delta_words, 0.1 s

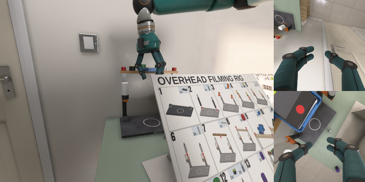R 51 14 398, 12 98 15, 77 0 -64, 38, tips 0 -28 145, 12 27 147, -12 27 146. L -336 -262 236, -15 91 40, -93 0 -36, 28, tips 0 23 145, 12 -22 147, -12 -22 147. Base. Head -46 11. Camera 270, 0 18 98, 100 0 0

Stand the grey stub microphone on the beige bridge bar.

R right 25 down 53 near 12 tipnear 2 ccw 3 tipleft 1 open 1t500500500i500500500m500499500 L right 0 close 1t500500500i500500500m500500500 B500500500 E501500
